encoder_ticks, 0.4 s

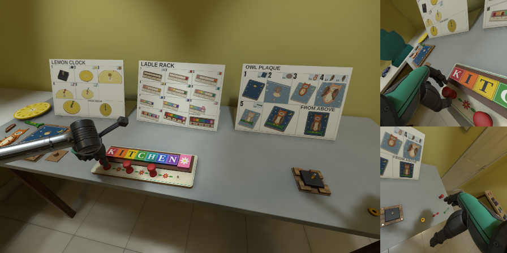R joints 115 90 -85 126 -114 101 -106, 421 -411 270, -1 0 -100, 69 -72 -1, 96, tips 15 -12 123, 21 106 124, 4 106 125, -13 107 122, -28 104 102. L joints 65 83 -74 124 39 -88 106, 434 409 57, 1 3 -100, -50 -87 -3, 35, tips 14 -19 124, 24 -69 125, 7 -69 125, -10 -41 66, -22 -39 59. Torso joints 232. Base. Head 11 32. Camera 149 18 494, 76 17 -63, 20 -98 -3
3358,3076,1077,3480,751,3192,844,96,15,-12,123,21,106,124,4,106,125,-13,107,122,-28,104,102,2783,2997,1209,3453,2496,1051,3253,35,14,-19,124,24,-69,125,7,-69,125,-10,-41,66,-22,-39,59,232,0,0,2048,2178,2407

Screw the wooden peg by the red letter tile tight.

3358,3075,1077,3480,751,3192,845,96,15,-12,123,21,106,124,4,106,125,-13,107,122,-28,104,102,2792,2960,1208,3431,2508,980,3313,4,18,-51,115,23,-57,122,6,-58,120,-10,-41,63,-21,-39,57,232,0,0,2048,2179,2406
